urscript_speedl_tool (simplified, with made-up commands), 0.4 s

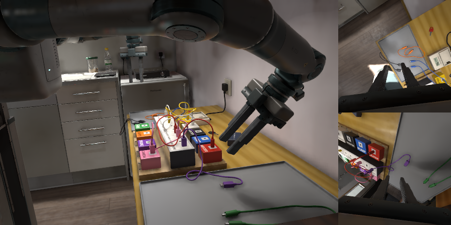R 139 268 641, -59 79 19, 25 40 -88, 36. L -179 187 1343, -1 100 0, 98 1 -18, 46. Base. Camera 400, -2 26 96, 100 6 0

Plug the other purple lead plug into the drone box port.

right: speedl(in_tool([0.081, 0.048, 0.106, -0.28, -0.29, 0.83]), a=5)
right: rq_move(164)
left: speedl(in_tool([0.000, 0.000, 0.000, 0.00, 0.00, 0.00]), a=5)
left: rq_move(164)
set_base([0.000, 0.000, 0.000])
